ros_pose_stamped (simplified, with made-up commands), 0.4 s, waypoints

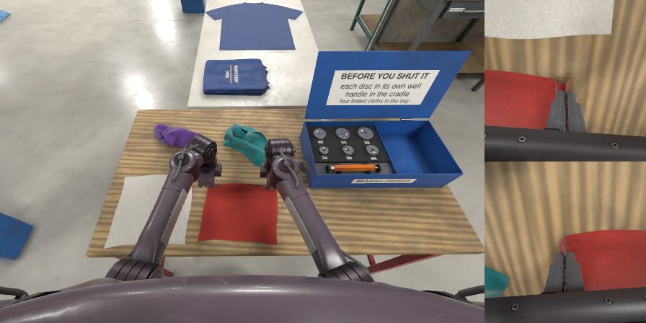R 499 -103 38, 0 0 -100, -100 5 0, 2. L 508 112 37, 1 0 -100, 100 -5 1, 2. Base. Head 0 56. Camera 127 0 749, 55 0 -83, 0 -100 0
right_pose: {position: {x: 0.4986, y: -0.1032, z: 0.0383}, orientation: {x: -0.689, y: 0.725, z: 0.000, w: 0.001}}
right_gripper: {position: 0.0020}
left_pose: {position: {x: 0.5078, y: 0.1124, z: 0.0370}, orientation: {x: 0.724, y: 0.690, z: 0.002, w: 0.002}}
left_gripper: {position: 0.0019}
base: {forward: 0.0000, left: 0.0000, turn_left: 0.000}
head: {pan: -0.001, tilt: 0.979}

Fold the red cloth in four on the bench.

right_pose: {position: {x: 0.4699, y: -0.1018, z: 0.0687}, orientation: {x: -0.688, y: 0.726, z: -0.004, w: 0.002}}
right_gripper: {position: 0.0036}
left_pose: {position: {x: 0.4794, y: 0.1144, z: 0.0684}, orientation: {x: 0.725, y: 0.688, z: -0.001, w: 0.000}}
left_gripper: {position: 0.0025}
base: {forward: 0.0000, left: -0.0003, turn_left: 0.000}
